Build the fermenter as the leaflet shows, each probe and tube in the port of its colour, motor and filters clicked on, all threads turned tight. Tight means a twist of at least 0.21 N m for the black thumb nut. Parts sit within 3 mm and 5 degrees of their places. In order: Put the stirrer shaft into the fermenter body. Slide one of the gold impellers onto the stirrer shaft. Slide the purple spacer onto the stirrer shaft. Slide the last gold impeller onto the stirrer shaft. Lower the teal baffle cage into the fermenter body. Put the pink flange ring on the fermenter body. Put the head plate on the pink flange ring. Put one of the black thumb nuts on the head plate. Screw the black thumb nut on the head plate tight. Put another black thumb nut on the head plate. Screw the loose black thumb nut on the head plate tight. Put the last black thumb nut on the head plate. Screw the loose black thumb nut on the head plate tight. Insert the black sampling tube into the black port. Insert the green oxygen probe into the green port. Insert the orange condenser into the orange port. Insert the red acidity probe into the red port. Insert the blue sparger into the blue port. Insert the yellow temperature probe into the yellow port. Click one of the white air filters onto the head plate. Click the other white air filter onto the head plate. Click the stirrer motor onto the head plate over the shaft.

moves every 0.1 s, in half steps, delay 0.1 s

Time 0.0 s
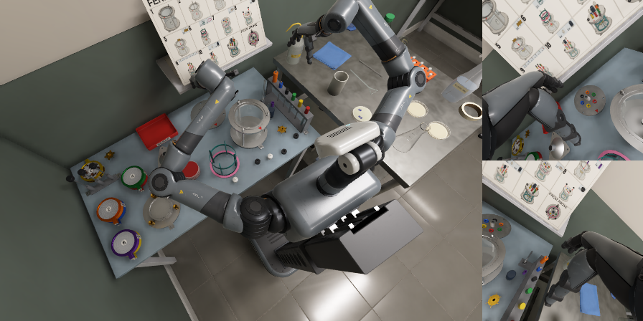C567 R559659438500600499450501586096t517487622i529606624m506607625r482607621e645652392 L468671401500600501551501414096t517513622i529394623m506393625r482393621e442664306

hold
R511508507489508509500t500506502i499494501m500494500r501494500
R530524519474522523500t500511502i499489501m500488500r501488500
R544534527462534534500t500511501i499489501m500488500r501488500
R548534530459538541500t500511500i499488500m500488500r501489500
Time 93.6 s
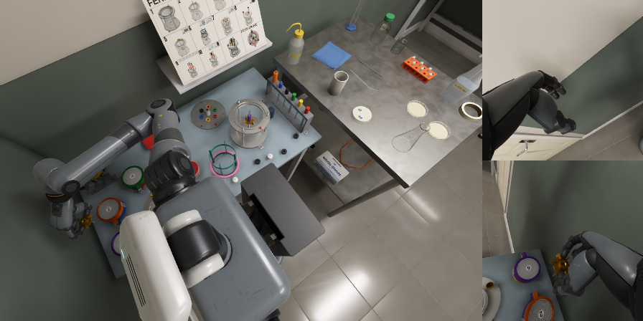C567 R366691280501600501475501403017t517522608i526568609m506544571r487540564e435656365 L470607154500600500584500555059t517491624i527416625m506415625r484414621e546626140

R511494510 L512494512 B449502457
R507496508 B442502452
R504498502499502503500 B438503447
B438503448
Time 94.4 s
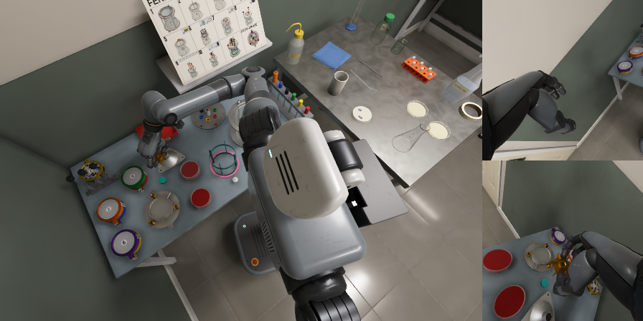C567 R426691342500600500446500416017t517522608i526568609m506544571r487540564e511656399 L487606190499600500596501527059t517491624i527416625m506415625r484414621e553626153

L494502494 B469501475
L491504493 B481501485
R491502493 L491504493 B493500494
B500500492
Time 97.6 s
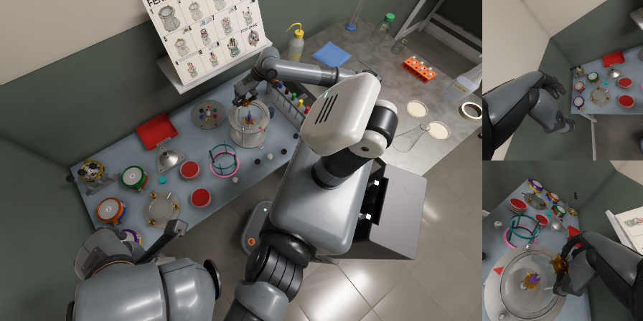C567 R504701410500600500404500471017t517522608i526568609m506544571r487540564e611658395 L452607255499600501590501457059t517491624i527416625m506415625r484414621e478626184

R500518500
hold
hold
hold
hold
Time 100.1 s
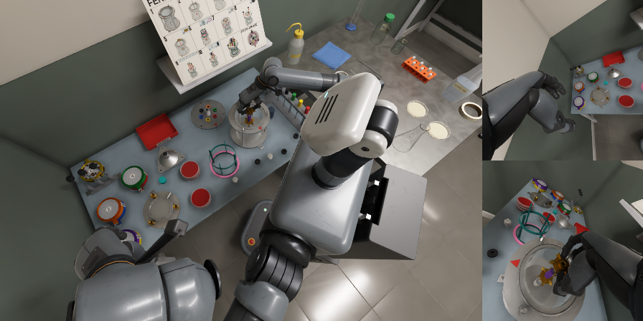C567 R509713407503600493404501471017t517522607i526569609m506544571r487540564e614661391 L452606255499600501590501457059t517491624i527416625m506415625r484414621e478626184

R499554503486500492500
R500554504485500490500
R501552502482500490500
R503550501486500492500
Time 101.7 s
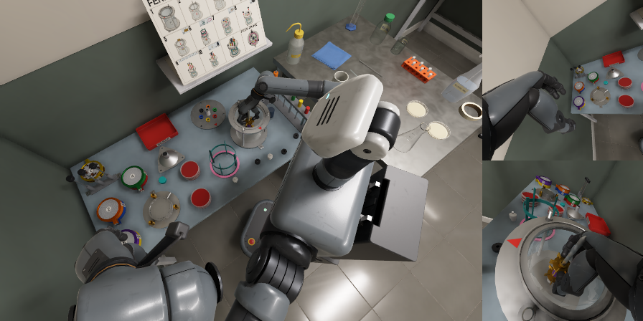C567 R509734407511597478405504470018t518522607i526570608m506544570r487541561e605668393 L452607254499600501590501457059t517491624i527416625m506415625r484414621e478626184

Rt500500499i500501500m500500501
Rt500498499i500502500m500500501
R500502500t500497500i500502500
Rt500497500i500503500
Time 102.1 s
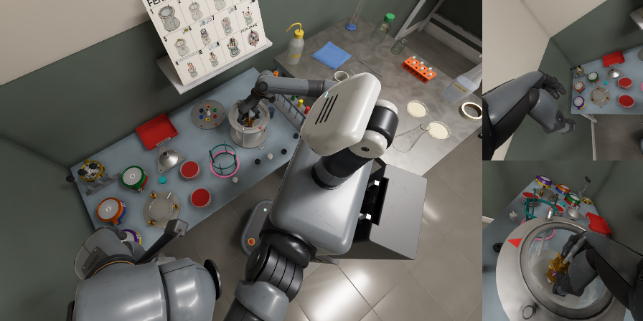C567 R509734407512597477405504470018t518522607i526570608m506544570r487541561e605668393 L452606255499600501590501457059t517491624i527416625m506415625r484414621e478626184

Rt500496500i500504500
hold
hold
hold
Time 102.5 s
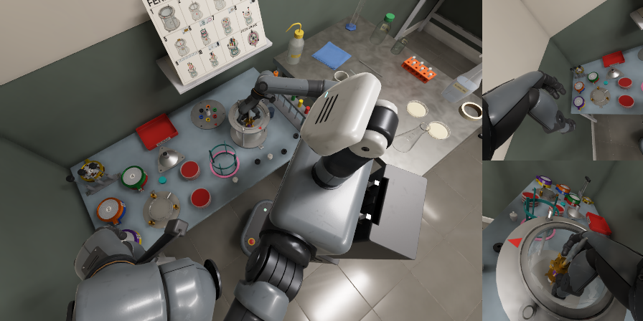C567 R509735407512597477405505470025t518518607i527574608m506544570r487541561e605668393 L452606255499600501590501457059t517491624i527416625m506415625r484414621e478626184

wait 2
Lt500501500i500498500
Lt500506500i501493501m500497500r501507499
Lt500513500i501486501m500490501r502527489
Lt500518499i502482499m500483501r503543466
Lt500517498i501488498m500482500r502537451
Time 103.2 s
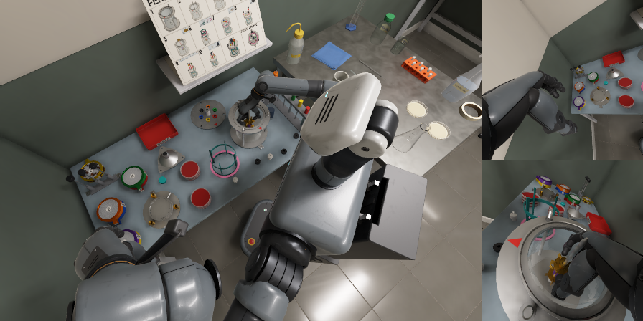C567 R509735407512597477405505470026t518517607i527575608m506544570r487541561e605668393 L452606255499600501590501457076t517499624i528404626m506409625r485432616e478626184

Li501492498r501519458
Lm500494499
Lr500500492
hold
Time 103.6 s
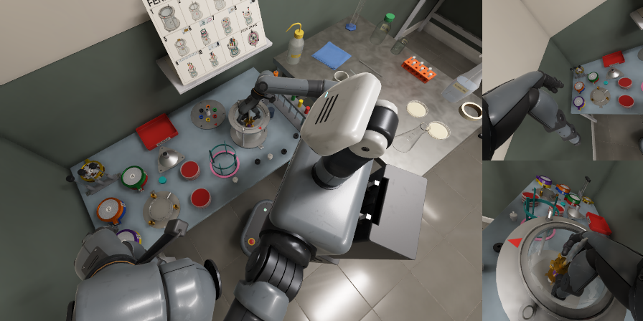C567 R509735407512597477405505470026t518517607i527575608m506544570r487541561e605668393 L452606255499600501590501457096t517513622i529395624m506394625r487460569e478626184

R500490500
R500470500
R500450500m500500501r500500502
R500438500
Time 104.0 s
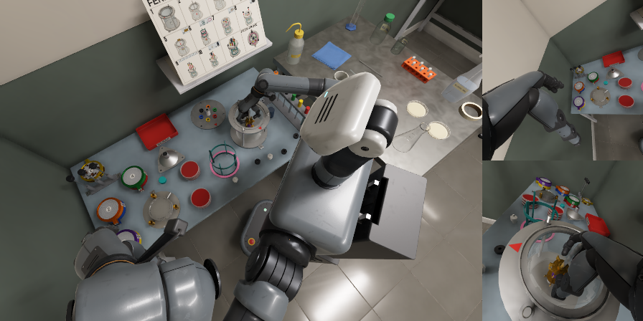C567 R509730407512597477405505470026t518517607i527575608m506544570r487541561e605667394 L452606255499600501590501457096t517513622i529395624m506393625r487460567e478626184

R502432499i500501500m500500503r500499503
R500430500t500499500m500500503r500499503
R500438500m500500503r500499503
R500450500
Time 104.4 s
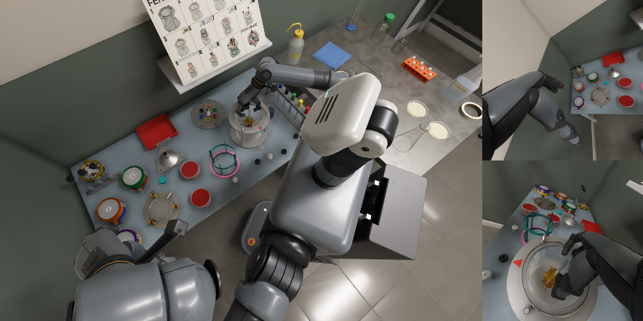C567 R509717407512597477405505470026t518517607i527576608m506544573r487541564e608662395 L452606255499600501590501457096t517513622i529395624m506393625r487460567e478626184

R500468500m500500501
hold
hold
hold
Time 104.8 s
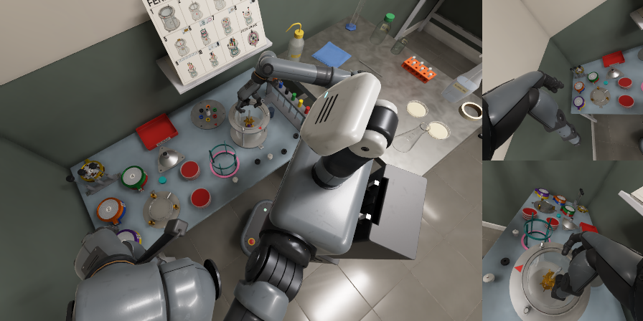C567 R509710407512597477405505470027t518517607i527576608m506544574r487540566e608660396 L452606255499600501590501457096t517513622i529395624m506393625r487460567e478626184

Rt500500501i500501502
Rt499496508i500507510
Rt499486515i501518516
Rt500475514i502523513
Rt500475507i501518506
Ri501511500
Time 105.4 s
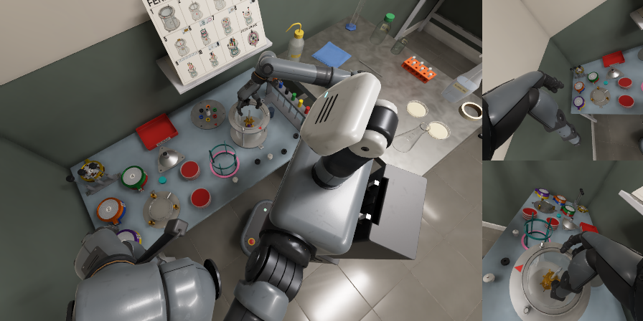C567 R509710407512597477405505470048t516504622i528594624m506544574r487540566e608660396 L452606255499600501590501457096t517513622i529395624m506393625r487460567e478626184

hold
Ri500503499
hold
R500496500t500505501i499495501
R500492500t500510502i499490501
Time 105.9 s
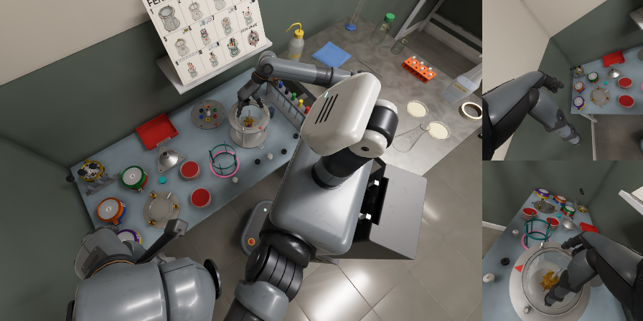C567 R509710407512597477405505470070t517488622i529604624m506544574r487540566e608660396 L452606255499600501590501457096t517513622i529395624m506393625r487460567e478626184

R502488499t500511501i499489500
R502484499t500513500i499491499
R500482500t500511500i499492499
R500480500t500503500i500498500
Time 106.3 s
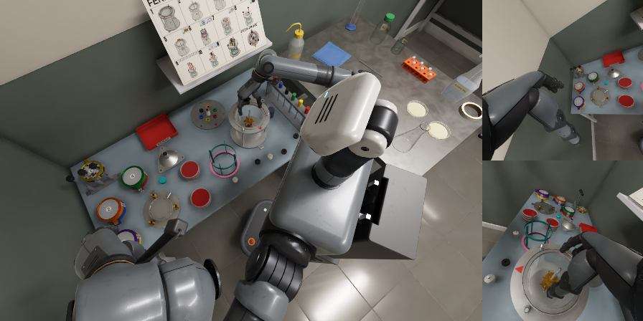C567 R509707407512597477405505470051t517500624i528592625m506544574r487540566e609659396 L452606255499600501590501457096t517513622i529395624m506393625r487460567e478626184

R500480500t500511500i499488500m500500499r500500499
R500480500t500503500i500496500m500500501r500500501e501486506
R500480500t500510500i499492500m500500499r500500499e501486506
R500480500t500499500i500502500m500500501r500500501e501496502
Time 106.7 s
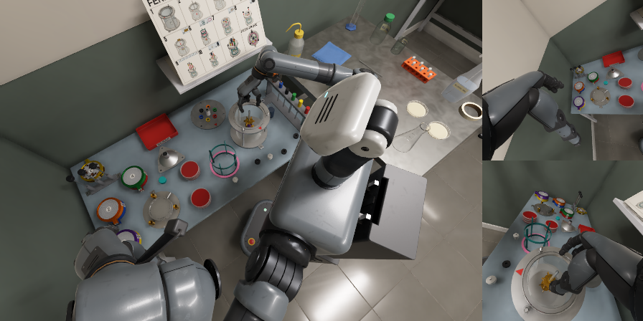C567 R509703407512597477405505470037t517510624i527582625m506544574r487540566e609658397 L452606255499600501590501457096t517513622i529395624m506393625r487460567e478626184

R500482500
R500484500
R502488499
R500488500
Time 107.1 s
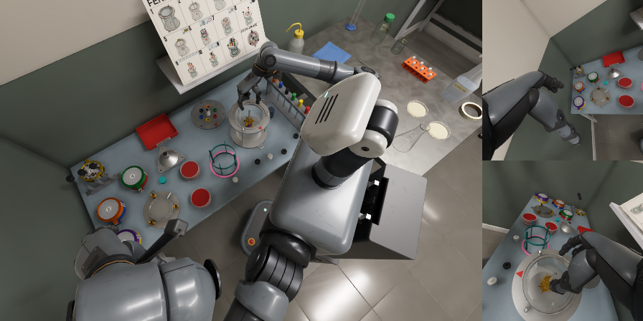C567 R509699407512597477405505470038t517509624i527583625m506544575r487540567e609657397 L452606255499600501590501457096t517513622i529395624m506393625r487460567e478626184

R500492500
R500496500
hold
hold
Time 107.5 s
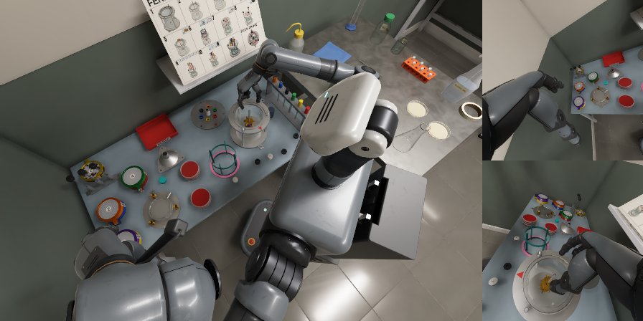C567 R509697407512597477405505470038t517509624i527584625m506544575r487540567e609656398 L452606255499600501590501457096t517513622i529395624m506393625r487460567e478626184

hold
B501500494
B502500484
B503500471
R501502502 B504500459
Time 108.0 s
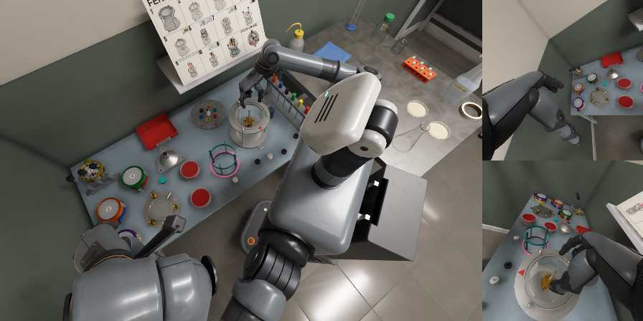C567 R511697408512597477404505472038t517509624i527584625m506544575r487540567e610656397 L451606257499600501590501456096t517513622i529395624m506393625r487460567e476626185

R502502503 L500500504 B506500449
L500500504 B507500442
R501500502 B507500435
B508499429
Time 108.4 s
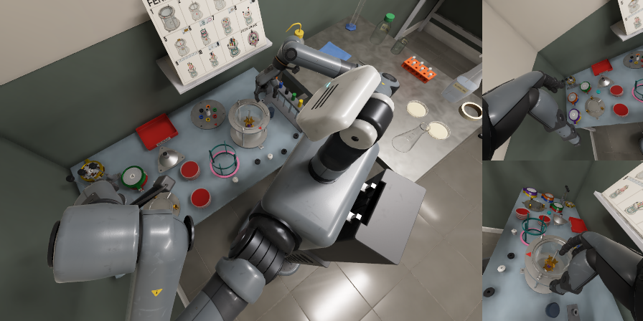C567 R530697416508597475401505488038t517509624i527584625m506544575r487540567e624656389 L445607277500600501581501441096t517513622i529395624m506393625r487460567e460626199

B509499425
L501498502 B509499423
B508499422
R503500501 L501500502 B508499424
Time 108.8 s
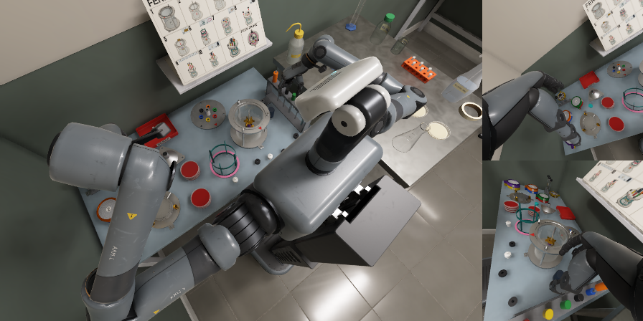C567 R557697421502597474401505511038t517509624i527584625m506544575r487540567e642656374 L442606306500600501565501424096t517513622i529395624m506393625r487460567e440626226

B509499427
B508499431
B507499438
R497500499 L499500498 B506499446
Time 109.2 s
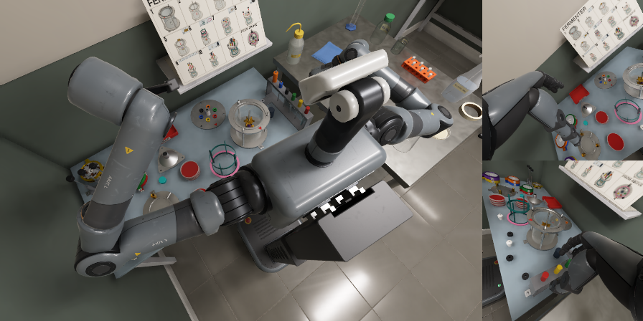C567 R584697420496597474406505533038t517509624i527584625m506544575r487540567e656656355 L446607333500600501547501412096t517513622i529395624m506393625r487460567e426626256

B505500456
B504500466
R499498498 L500500496 B503500477
B501500487
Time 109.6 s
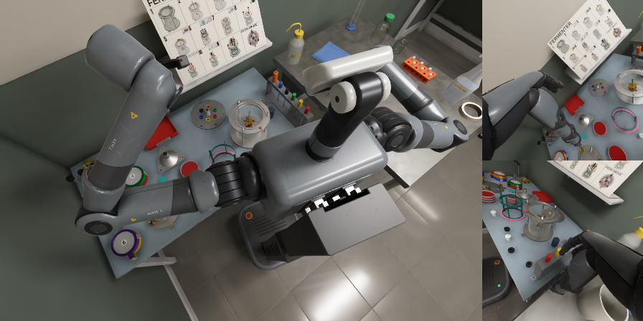C567 R598697417493597475411505545038t517509624i527584625m506544575r487540567e663656341 L451606347500600501536501407096t517513622i529395624m506393625r487460567e421626276

R496500500 L498500497
R497500499
hold
hold
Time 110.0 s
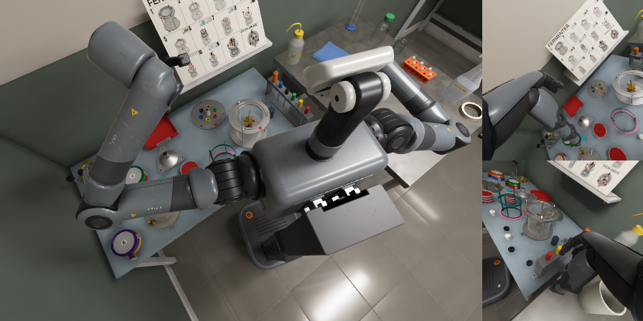C567 R599697416492597475411505546038t517509624i527584625m506544575r487540567e664656339 L452606348500600501534501406096t517513622i529395624m506393625r487460567e420626279

R501500502
hold
hold
hold
Rt500505500i499495500 L485506521503506501500t500495502i499506501m500505500e503500486
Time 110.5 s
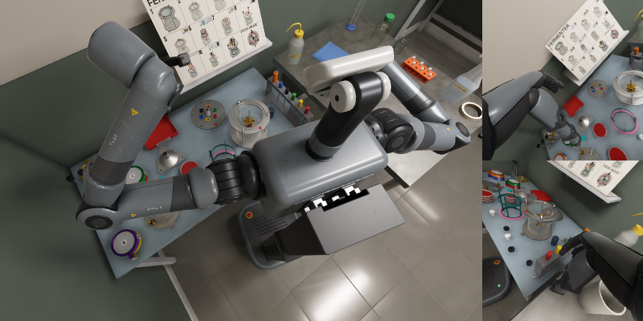C567 R599697416492597475411505546038t517509624i527584625m506544575r487540567e664656339 L452606348500600501534501406096t517513622i529395624m506393625r487460567e420626279

Rt500510500i499489500 L468512545505514501500t500489502i499511501m500511500e506500475
Rt500511500i499488500 L455520564508520502500t500489502i499510501m500511500e505506481
Rt500509500i499488500 L442530574511526503500t500489501i499508499m500511500e503518489
Rt500508500i499487500 L437544566513532502500t500489500i499507499m500512500
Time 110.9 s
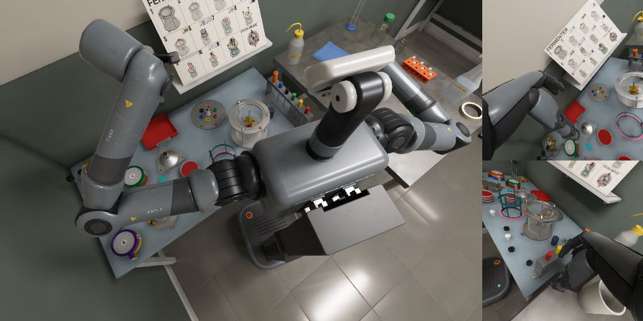C567 R599697416492597475411505546029t517515624i526577625m506544575r487540567e664656339 L447608355499600503528503404087t517506624i528404626m506400625r487460567e421627276

Rt500508500i499489500 L435560548515534502500t500491500i499508499m500512500
Rt500509500i499494500 L441578530517532501500t500491500i499510500m500512500
Rt500501499i500496499 L451592515514530501500t500490500i499511500m500512500
Rt501508498i499489497m500500498r500500498 L468600505512528500500t500491500i499512500m500512500
